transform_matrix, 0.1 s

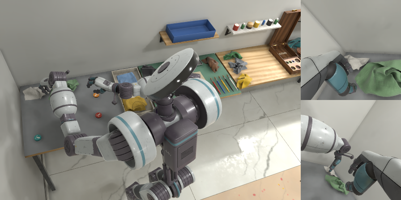R 656 66 208, 57 32 -76, 67 37 65, 30, tips 21 33 153, 30 83 154, 6 83 154. L 864 285 86, -1 0 -100, -85 -52 1, 40, tips 21 -28 153, 30 -88 155, 6 -88 154. Base. Camera -381 511 1531, 45 -42 -78, -58 -81 10
right matrix: -0.486 0.666 0.566 0.656 0.874 0.369 0.316 0.066 0.002 0.648 -0.761 0.208; gripper: 0.030; thumb: 0.021 0.033 0.153; index: 0.030 0.083 0.154; middle: 0.006 0.083 0.154
left matrix: 0.524 -0.852 -0.013 0.864 -0.852 -0.524 -0.001 0.285 -0.006 0.011 -1.000 0.086; gripper: 0.040; thumb: 0.021 -0.028 0.153; index: 0.030 -0.088 0.155; middle: 0.006 -0.088 0.154
base: 0.000 0.000 0.000

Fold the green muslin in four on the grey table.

right matrix: -0.486 0.666 0.566 0.657 0.874 0.369 0.316 0.066 0.002 0.648 -0.761 0.208; thumb: 0.022 0.033 0.153
left matrix: 0.568 -0.823 -0.008 0.868 -0.823 -0.568 0.006 0.286 -0.010 0.003 -1.000 0.079; gripper: 0.038; thumb: 0.021 -0.029 0.153; index: 0.030 -0.087 0.155; middle: 0.006 -0.087 0.154
